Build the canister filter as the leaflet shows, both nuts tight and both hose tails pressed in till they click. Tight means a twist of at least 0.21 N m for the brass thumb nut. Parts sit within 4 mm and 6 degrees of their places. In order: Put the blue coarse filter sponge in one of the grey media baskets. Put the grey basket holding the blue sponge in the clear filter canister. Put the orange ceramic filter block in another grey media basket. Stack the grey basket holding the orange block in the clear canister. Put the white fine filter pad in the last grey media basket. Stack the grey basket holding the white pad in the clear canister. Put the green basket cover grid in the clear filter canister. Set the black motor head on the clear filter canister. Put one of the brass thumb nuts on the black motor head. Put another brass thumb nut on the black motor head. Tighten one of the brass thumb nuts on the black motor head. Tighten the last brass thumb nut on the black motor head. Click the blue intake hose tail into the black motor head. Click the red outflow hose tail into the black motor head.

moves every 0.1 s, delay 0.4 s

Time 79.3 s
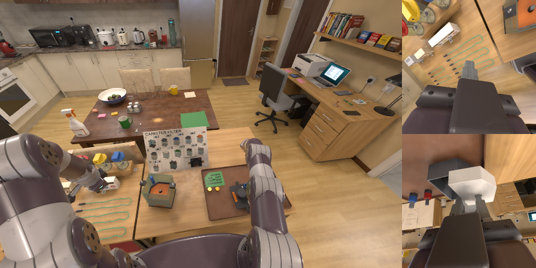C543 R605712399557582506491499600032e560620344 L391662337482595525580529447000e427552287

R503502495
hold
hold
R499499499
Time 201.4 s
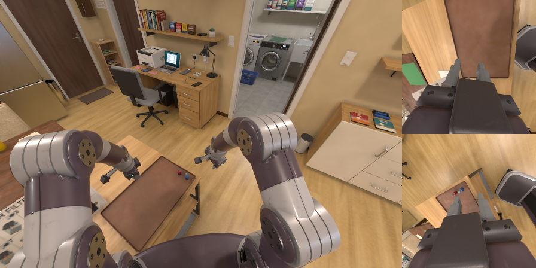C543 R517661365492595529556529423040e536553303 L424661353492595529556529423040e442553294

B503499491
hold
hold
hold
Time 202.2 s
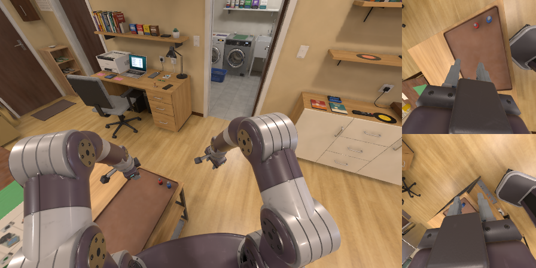C543 R517661365492595530556529423040e534553304 L424661353492595530556529423040e441553293

L513526508497487494500
L519538513496482492500
L524548517494477492500
L527553518493473492503
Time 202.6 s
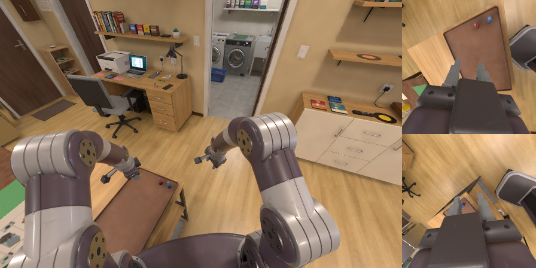C543 R517661365492595530556529423040e534553304 L424662353492595529558528423040e441554293

L528555518493471493500
L528554517493471494500
L526552516493473495500
L524549516494474496500
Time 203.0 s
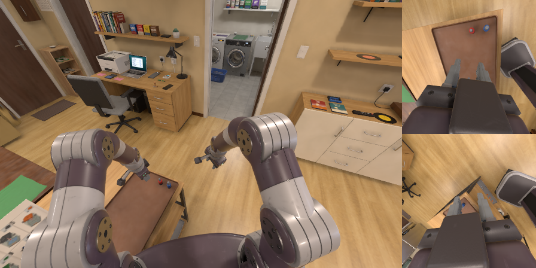C543 R517661365492595530556529423040e534553304 L433680360496598519581514443042e443570311

L520541513495478498500
L516531510496482499500
L511520507498488499500
L507512504499493500500
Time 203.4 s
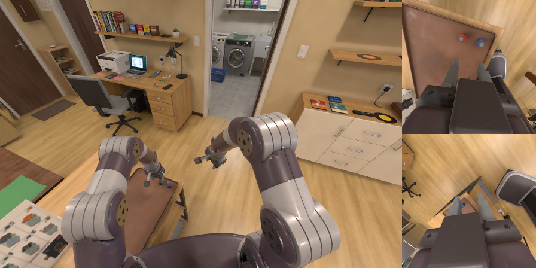C543 R517661365492595530556529423040e534553303 L444703367499600506598502479043e448592324

L503505502500497500500
hold
hold
L500499499500500500500
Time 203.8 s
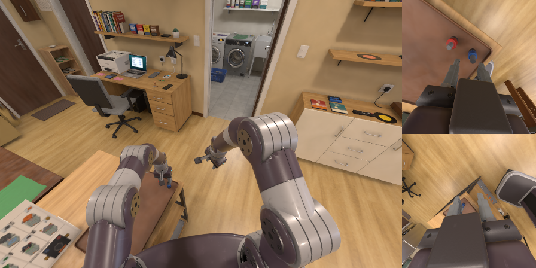C543 R517661365492595530556529423040e534553303 L450715371500600500600500502043e451604328

hold
hold
hold
hold
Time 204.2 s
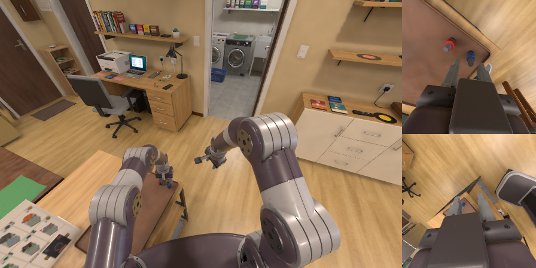C543 R517661365492595530556529423040e534553303 L451716372500600500600500504043e451605328

hold
L499500499
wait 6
L502505500
L504512501501499499500
L504518500
L502521500
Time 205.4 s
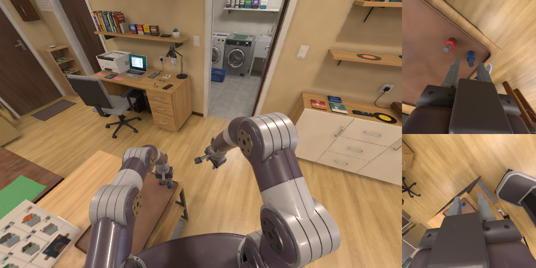C543 R517661365492595530556529423040e534553303 L451717372500600500600500504043e451605328

L500517499
L500511499
L500505500
L500502499
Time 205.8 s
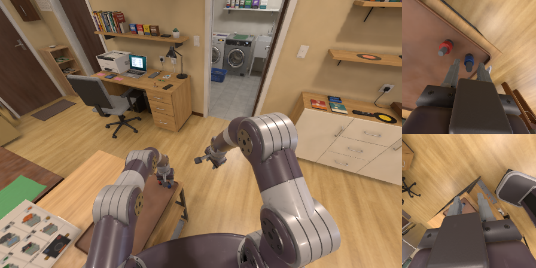C543 R517661365492595530556529423040e534553303 L452723372501600500600499504043e451609329

L500500499
L500500499500500500460
L500499499500500500460
L500499499500500500472
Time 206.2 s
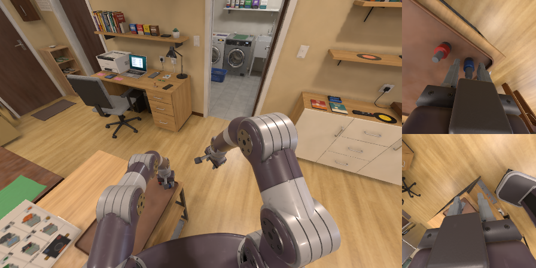C543 R517661365492595530556529423040e534553303 L452727372501600501600499504043e451615329

hold
hold
hold
L500490499
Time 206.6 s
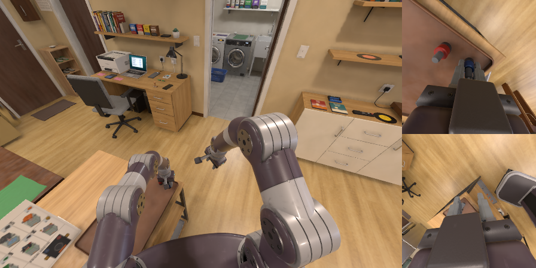C543 R517661365492595530556529423040e534553303 L452728372501600500600499504023e451615329

L499480497
L492468488500498500500
L484461476499494500500
L475462463499488500500
L468470453499484500500
L464478448499482500500
L463482446499481500500
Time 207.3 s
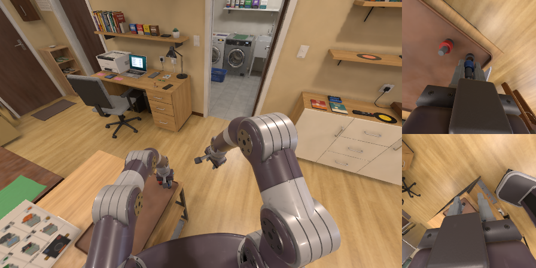C543 R517661365492595529556529423040e534553303 L450720370501600501600499505023e450607328

L463484445499481500500
L463484445499481501500
L463484445499481501500
L464484445499481500500
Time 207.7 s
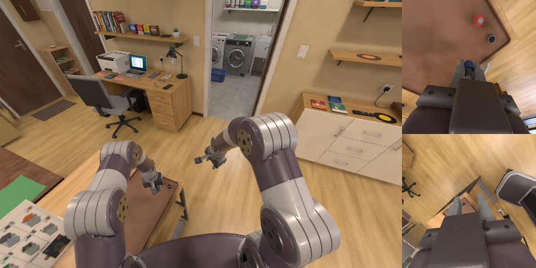C543 R517661365492595529556529423040e534553304 L438707353501600501597499526023e442588321

L464484445499481500500
L463485446499481501500
L463485446499481501500
L463484446499481500500
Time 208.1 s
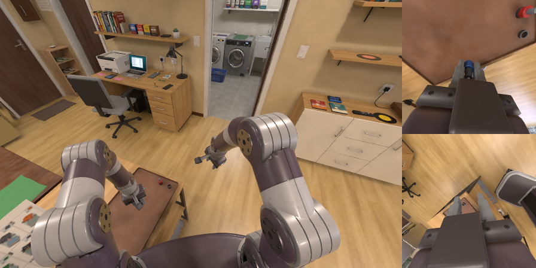C543 R517661365492595529556529423040e534553304 L422701331501600502586499551023e429577309

L464484445499481500500
L464485445499481500500
L463485445498482501500
L463485446498482501500
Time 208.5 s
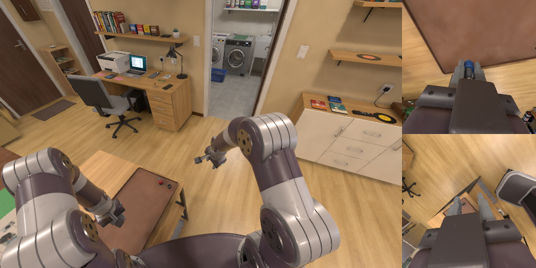C543 R517661365492595529556529423040e534553304 L404694306500600502566498575023e414568289

L463485446499481500500
L463484446499481500500
L463484445498481500500
L463485445498481501500
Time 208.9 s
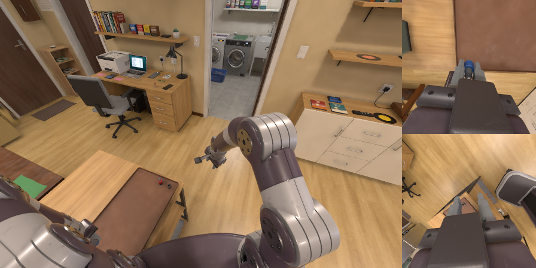C543 R517661365492595529556529423040e534553304 L387687284500600502544498590023e407563272

L462485446499481501500
L462484446499481500500
L462484445499481500500
L462484445498481500500
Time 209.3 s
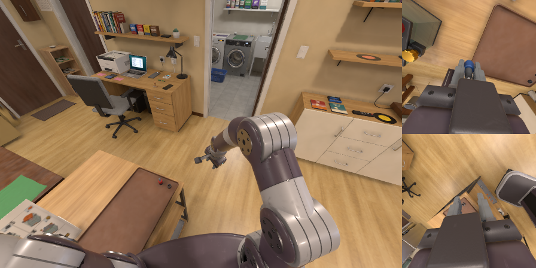C543 R517661365492595530556529423040e534553304 L374682264501600502521498598023e403562260

L463486446498482501500
L465488449499483501500
L470493456499485501500
L476499465499488500500
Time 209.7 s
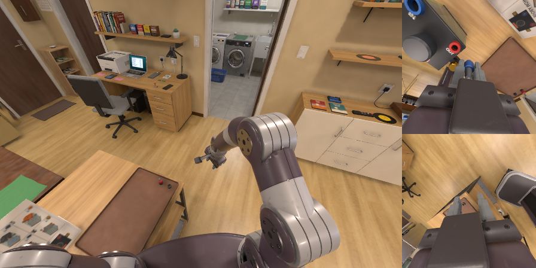C543 R517661365492595530556529423040e534553304 L355674239500600502490498599023e398564244

L486505479499493501500
L494508490499497501500
L499505498
L500501500
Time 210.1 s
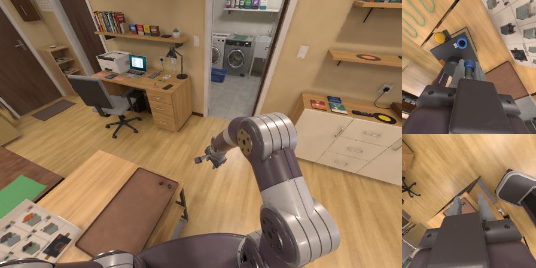C543 R517661365492595530556529423040e535553304 L343671221500600501469499595023e394569236

hold
hold
hold
hold
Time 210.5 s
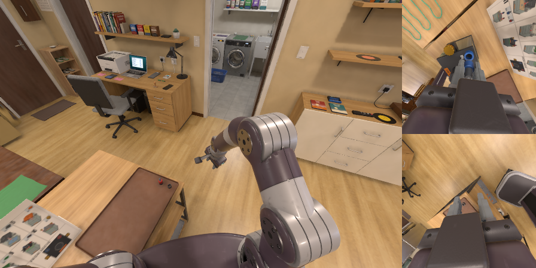C543 R518661365492595530556529423040e535553304 L339673216499600500463500593023e391573233

hold
hold
L502499501
hold
L501499500
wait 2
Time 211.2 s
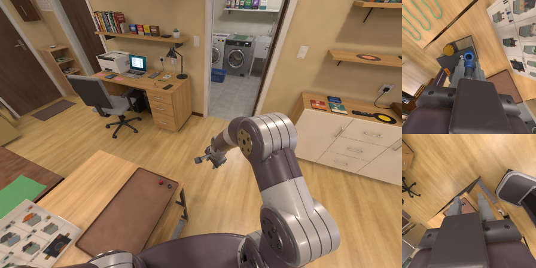C543 R518661365492595530556529423040e535553304 L339673216499600500463500593023e391574233

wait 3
L499504499
L497509497
L498512497
L500511499
L501508500
L501506500
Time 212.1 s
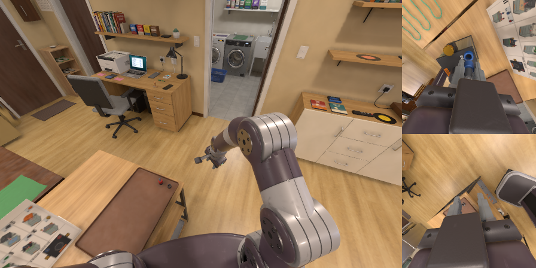C543 R517661365492595530556529423040e535553304 L338674216499600500463500593023e390574233

L501503500
hold
hold
L501502500
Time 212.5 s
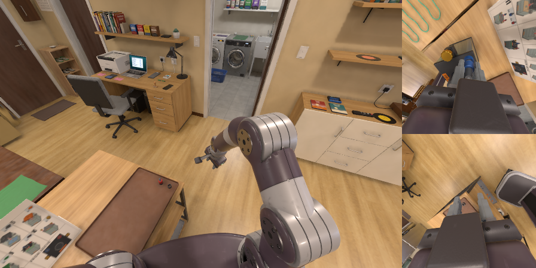C543 R518661365492595530556529423040e535553304 L338679215500600500463500593023e389578233

L501505500
L501507500
L501508500
L501511500
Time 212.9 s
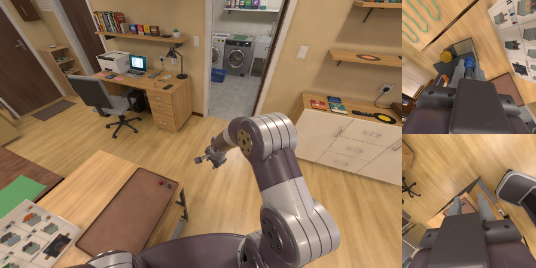C543 R518661365492595530556529423040e535553304 L337680215499600500463500593023e388578232

L501513500
hold
hold
L501509500
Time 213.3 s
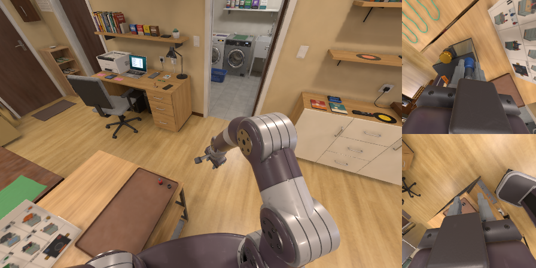C543 R517661365492595530556529423040e533553304 L336681215499600500463500593023e387580232

L501505500
L501502500
L501499500
L501499500500500499500
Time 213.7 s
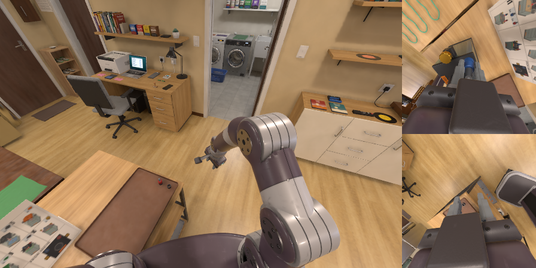C543 R517661365492595530556529423040e533553304 L336681215499600500463499593023e386580232

hold
hold
L501499500500500500509
hold
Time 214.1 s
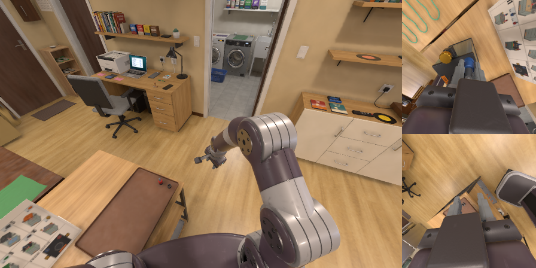C543 R517660365492595530556529423040e534553304 L337681215499600500463500593023e388579232

L501497500500500500509
L501494500
L501492500500500500509
L501491500500500500509
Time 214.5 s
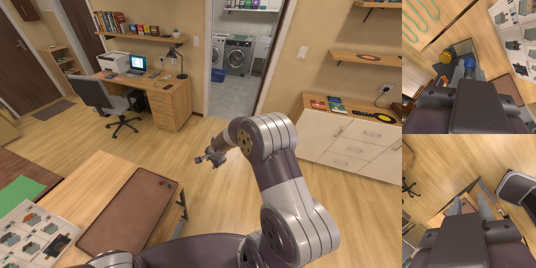C543 R517660365492595530556529423040e535553304 L337681215499600500463500593024e388579232

hold
hold
L501497500
hold
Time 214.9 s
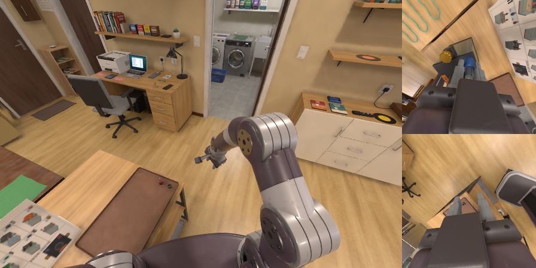C543 R518660365492595530557529423040e535553304 L338680215500600500463500593025e389579232

hold
hold
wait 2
L501499500500500500517
hold
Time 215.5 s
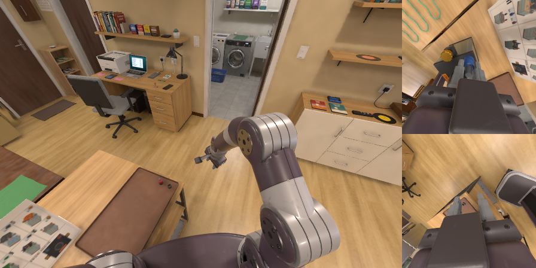C543 R518661365492595530556529423040e535553304 L338679215500600500463500593024e389578232

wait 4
L501491500
L502481502
L509472513500502500500
L517469526500505500500
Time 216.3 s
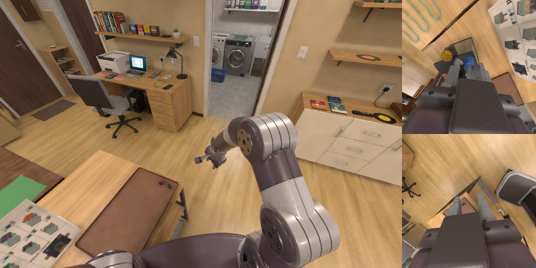C543 R518661365492595530556529423040e535553304 L337679215500600500463500593042e388578232

L525481541500509500500
L531496551500512500500
L534508555500514499500
L534513555501516499500
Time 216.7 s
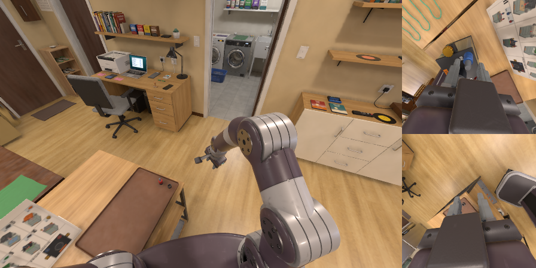C543 R518660365492595530556529423040e535553305 L340671219500600500465500594042e394569237

L534515555501517499500
L534515554501518500500
L535515555501519500500
L535515555501520500500
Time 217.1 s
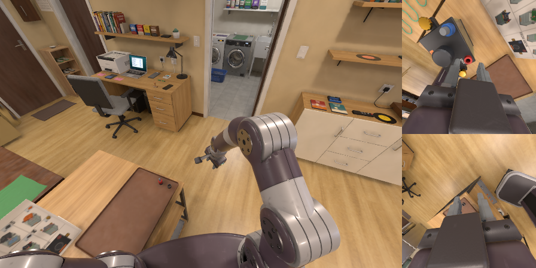C543 R517661365492595530556529423040e534553304 L350669237499600499479501598042e398563245

L534515554501522499500
L533515554501523499500
L534515554501524500500
L534515554501524500500
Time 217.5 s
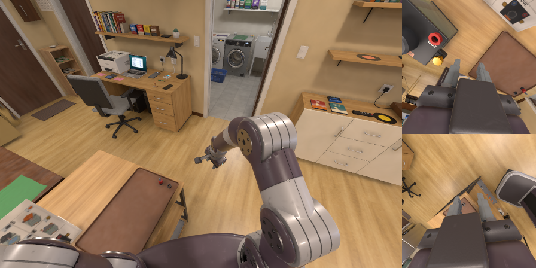C543 R517661365492595530556529423040e534553304 L366677263500600499509501600042e403561261

L534515554501525500500
L533515554501525499500
L534515554502525499500
L534516554502525499500
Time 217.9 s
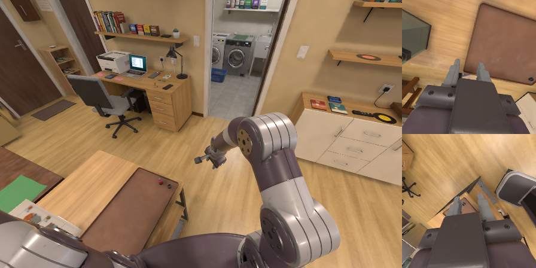C543 R517661365492595530556529423040e534553304 L379683283500600499537501593042e406563272

L533516554501524500500
L533515555501522500500
L533515555502521499500
L534516555501520499500
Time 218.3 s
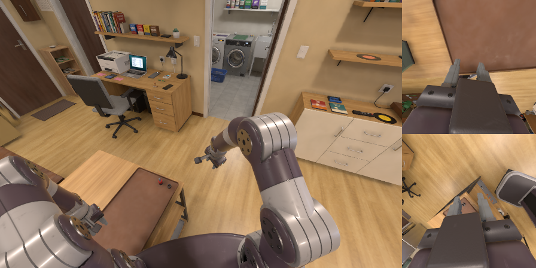C543 R517661365492595530556529423040e534553304 L393690306500600499568501574042e412568289

L533516555501518500500
L533515555501517500500
L533515554501516499500
L533516554502515499500
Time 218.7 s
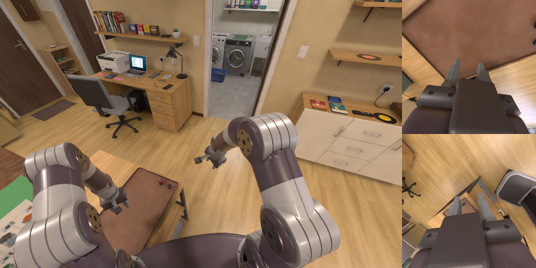C543 R517661365492595530556529423040e534553304 L408697331500600499589501545042e423578309

L532517553502513499500
L530517550501512500500
L525517542501509500500
L520516532501507500500
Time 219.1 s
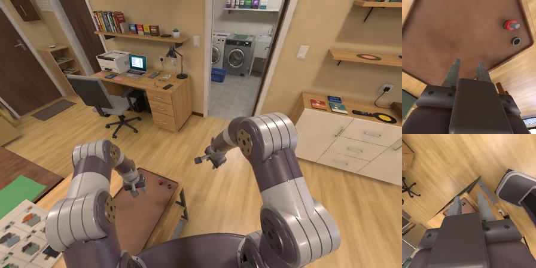C543 R517661365492595530556529423040e534553303 L422704354500600499598501522042e434589321

L512514519
L506511508502502499500
L501506502
L500502500501500500500
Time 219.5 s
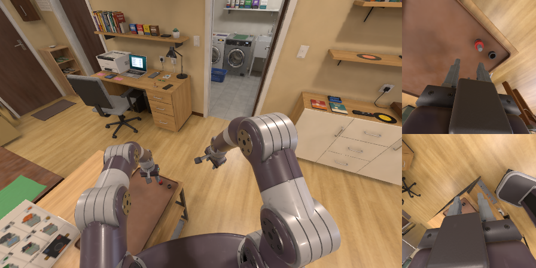C543 R517661365492595530556529423040e534553303 L433710372499600499600501508042e440601327

hold
hold
hold
hold
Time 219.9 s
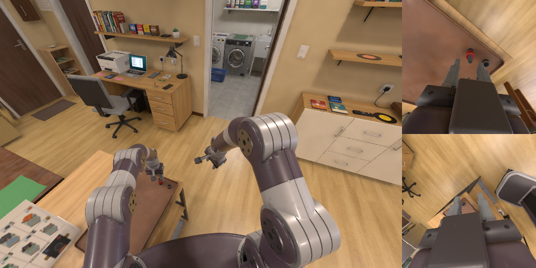C543 R517661365492595530556529423040e534553303 L436715377500600500600500504042e442608329

hold
hold
hold
L500499498
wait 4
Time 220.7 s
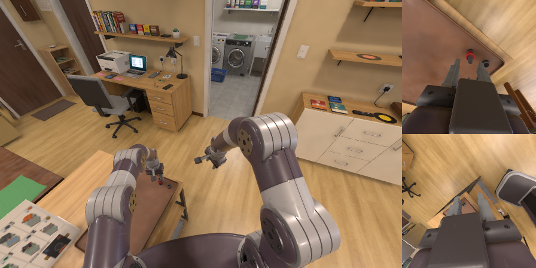C543 R517661365492595530556529423040e534553303 L436715377500600500600500504042e442608329

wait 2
L501506502
L502514505
L502521504500501500500
L501523502
L501520500
L501513499
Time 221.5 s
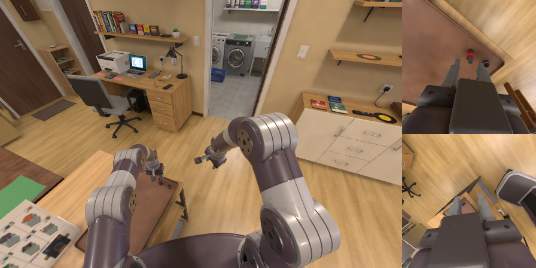C543 R517661365492595530556529423040e534553303 L436717378500600500600500504042e442611330

L500507499
L500502500
L500500499
hold
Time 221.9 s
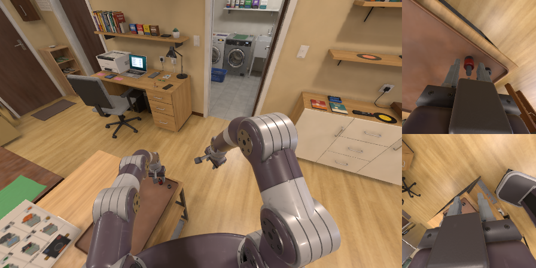C543 R517661365492595530556529423040e534553303 L437725379500600499600500503042e442619330

L500499499500500500460
L500499499500500499460
L500499499500500500467
hold
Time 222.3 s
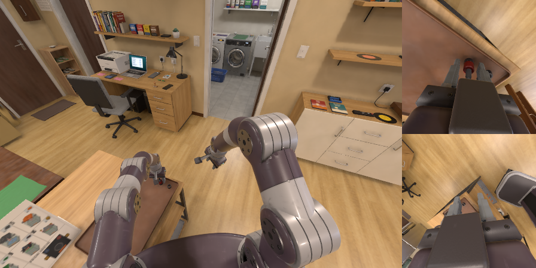C543 R517661365492595530556529423040e534553303 L437728379500600500600500503042e442621330

hold
hold
L500491498
L499481496501499500500
